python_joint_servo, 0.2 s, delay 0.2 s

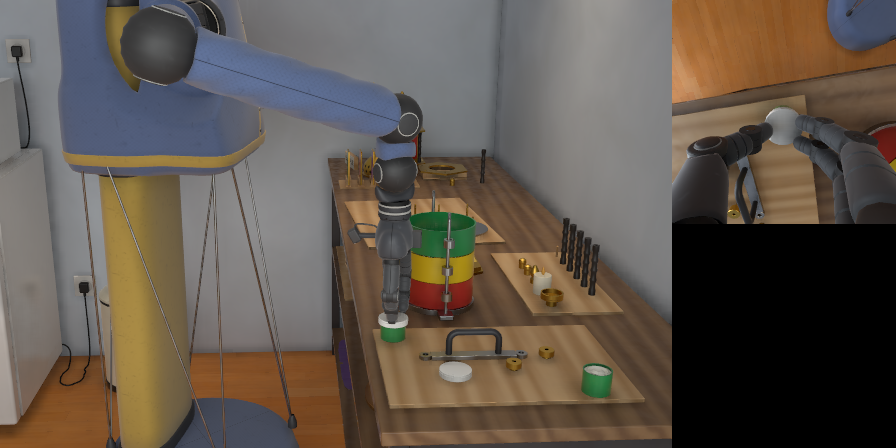R joints 103 75 -121 111 -70 -3 34, 596 -560 71, 1 2 -100, -1 100 2, 27, tips 0 -26 176, 15 24 176, -15 24 177. Torso joints 743. Base. Camera 753 -2024 677, -17 94 -29, 98 18 0
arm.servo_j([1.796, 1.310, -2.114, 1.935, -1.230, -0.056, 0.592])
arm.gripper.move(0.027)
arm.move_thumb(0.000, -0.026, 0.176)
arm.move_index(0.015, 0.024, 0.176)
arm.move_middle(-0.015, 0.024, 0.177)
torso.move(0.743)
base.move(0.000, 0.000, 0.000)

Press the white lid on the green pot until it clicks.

arm.servo_j([1.805, 1.316, -2.101, 1.949, -1.257, -0.060, 0.604])
arm.gripper.move(0.024)
arm.move_thumb(0.000, -0.024, 0.176)
arm.move_index(0.015, 0.024, 0.177)
arm.move_middle(-0.015, 0.023, 0.177)
